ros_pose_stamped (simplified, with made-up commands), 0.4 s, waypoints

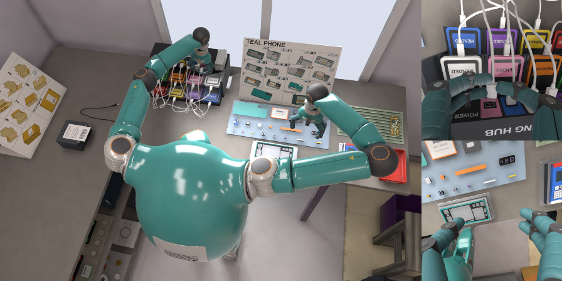R 329 -370 194, -1 0 -100, -19 -98 0, 85, tips 0 -51 146, 12 50 147, -12 50 147. L 597 123 142, 0 12 -99, 5 99 12, 7, tips 0 14 128, 12 -7 130, -12 -13 131. Base. Camera -357 -240 1348, 44 18 -88, 21 -97 -9
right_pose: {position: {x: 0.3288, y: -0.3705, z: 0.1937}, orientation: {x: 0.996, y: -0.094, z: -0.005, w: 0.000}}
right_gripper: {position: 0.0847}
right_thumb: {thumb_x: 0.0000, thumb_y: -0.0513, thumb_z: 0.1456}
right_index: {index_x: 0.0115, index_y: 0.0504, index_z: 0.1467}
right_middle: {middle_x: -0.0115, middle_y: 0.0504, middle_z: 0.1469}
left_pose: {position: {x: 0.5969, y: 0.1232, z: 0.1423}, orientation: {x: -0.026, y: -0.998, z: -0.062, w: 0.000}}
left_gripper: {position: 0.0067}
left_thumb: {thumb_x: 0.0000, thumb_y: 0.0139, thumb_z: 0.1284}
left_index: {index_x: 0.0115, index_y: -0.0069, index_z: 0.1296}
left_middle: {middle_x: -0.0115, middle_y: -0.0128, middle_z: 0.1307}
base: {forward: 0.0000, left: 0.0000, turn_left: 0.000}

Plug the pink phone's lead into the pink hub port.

right_pose: {position: {x: 0.3290, y: -0.3698, z: 0.1926}, orientation: {x: 0.996, y: -0.094, z: -0.005, w: 0.000}}
right_gripper: {position: 0.0839}
right_thumb: {thumb_x: 0.0000, thumb_y: -0.0512, thumb_z: 0.1450}
right_index: {index_x: 0.0115, index_y: 0.0510, index_z: 0.1463}
right_middle: {middle_x: -0.0115, middle_y: 0.0501, middle_z: 0.1470}
left_pose: {position: {x: 0.6012, y: 0.1220, z: 0.1403}, orientation: {x: -0.025, y: -0.998, z: -0.050, w: 0.001}}
left_gripper: {position: 0.0000}
left_thumb: {thumb_x: 0.0000, thumb_y: 0.0029, thumb_z: 0.1213}
left_index: {index_x: 0.0115, index_y: 0.0021, index_z: 0.1242}
left_middle: {middle_x: -0.0115, middle_y: -0.0028, middle_z: 0.1246}
base: {forward: 0.0000, left: -0.0001, turn_left: 0.000}
